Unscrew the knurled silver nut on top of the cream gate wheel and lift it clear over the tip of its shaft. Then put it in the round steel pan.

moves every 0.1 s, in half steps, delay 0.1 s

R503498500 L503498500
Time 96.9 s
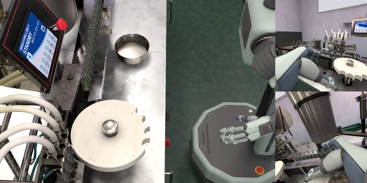C552 R499751567471536411405502532081t513490603i518589604m503590605r489590602e591729647 L564748406427554543563528572080t513510603i518411604m503411605r489410602e652779419

hold
Li501500500r500509501
R501500502 L501500502m501500500r500536496
Li502500500m502500500r502554473
Lr502546457
Lr502523461
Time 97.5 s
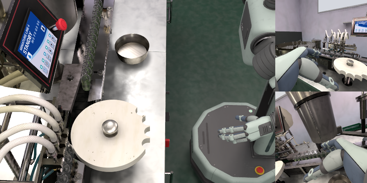C552 R499751567471536411405502532081t513490603i518589604m503590605r489590602e591729647 L564748406427554543563528572080t513510603i519411604m504411605r489444598e652779419

hold
Lr500501493
Li500501501r500500495
L488502502500502500500t500497501i500506501m500504500e500492497
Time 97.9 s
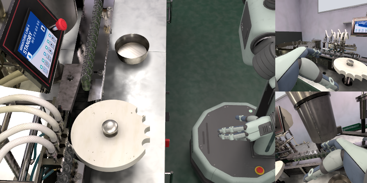C552 R499751567471536411405502532081t513490603i518589604m503590605r489590602e591729647 L564748406427554543563528572080t513511603i520411604m505411605r491467559e652779419

L467506504500506497500t500495501i500506501m500505500r500499497e499480493
L440512505501512494500i500504500m500505500e481470477
L416518504501518492500t500496501i500500499m500504500
L399522505502520490500t500494501i500496499
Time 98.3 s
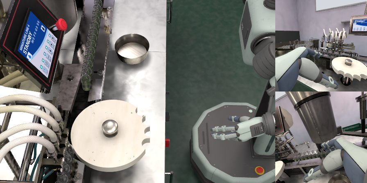C552 R499751567471536411405502532081t513490603i518589604m503590605r489590602e591729647 L556749407431555546567527569076t513506604i519420607m505415605r491466555e650776417

L390524507502520490500t500486502i500499500m500506500r500500498
L388524508502522490500t500499500i501496498m500501500r501500500
L388524508502522490500t500499500i500496499m500501500
L389526510501522492500t500507499i501496498m500498500r500500501
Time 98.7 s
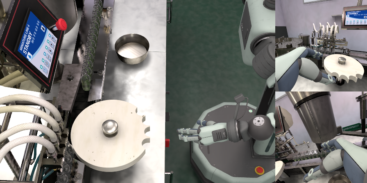C552 R499752567471536412405502532081t513490603i518589604m503590605r489590602e591729647 L533755408444559558580520557065t513497606i519419607m505420605r491466554e634767407

L391526511501522492500
L390526514502520490500
L390528514501520489500i500498499m500499500
L390530517501522489500
